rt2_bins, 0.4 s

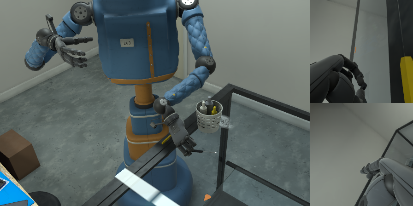R 454 -182 1426, 13 99 -2, 99 -13 -10, 96, tips 17 -13 122, 29 106 124, 6 107 125, -18 107 121. L 618 186 1012, 15 63 -76, -98 3 -18, 0, tips 16 -34 107, 25 -54 108, 6 -44 70, -13 -41 62. Camera 1527 41 1934, -81 1 -59, 6 100 -6

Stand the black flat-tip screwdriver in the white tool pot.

0 128 128 128 128 128 128 0 128 128 128 128 128 128 128 128 128 128 128 128 128 128 134 128 128 128 255 128 128 128 128 128 128 128 128 125 128 127 125
